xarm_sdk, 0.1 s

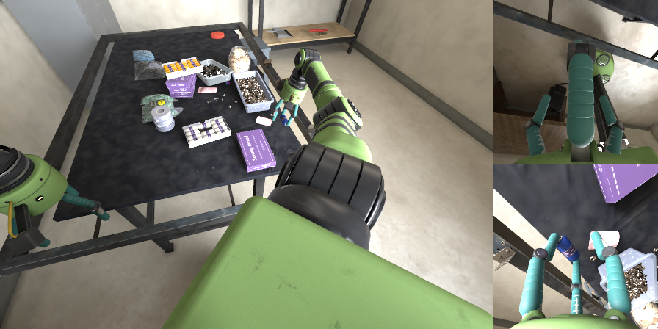R 293 -689 49, 17 16 -97, 68 69 23, 58. L 454 -31 200, 0 0 -100, 0 -100 0, 102. Camera 88 -65 574, 31 -53 -79, -86 -51 0
right.set_servo_cartesian([292.5, -689.3, 48.7, 166.7, 0.6, 135.3])
right.set_gripper_position(480)
left.set_servo_cartesian([453.8, -31.4, 199.5, -180.0, 0.1, 0.2])
left.set_gripper_position(850)

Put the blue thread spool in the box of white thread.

right.set_servo_cartesian([309.5, -673.1, 75.2, 168.2, 1.6, 147.9])
right.set_gripper_position(424)
left.set_servo_cartesian([453.7, -31.0, 199.6, -180.0, 0.1, 0.1])
